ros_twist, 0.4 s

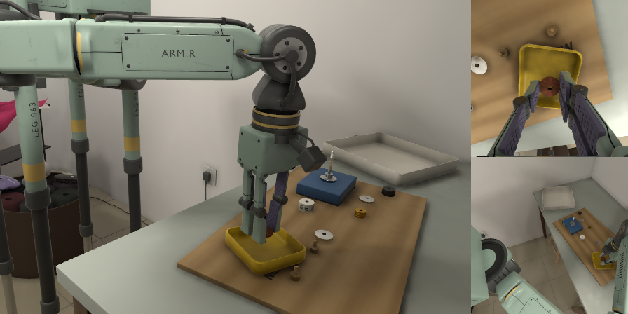R 677 -102 59, 0 0 -100, -30 -95 0, 28. Base. Camera 917 -552 348, -52 78 -35, 82 58 7

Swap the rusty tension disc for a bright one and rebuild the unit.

twist: {linear: {x: 0.011, y: 0.005, z: -0.056}, angular: {x: 0.00, y: 0.00, z: 0.00}}
gripper: {position: 0.017}
cmd_vel: {linear: {x: 0.000, y: 0.000}, angular: {z: 0.000}}
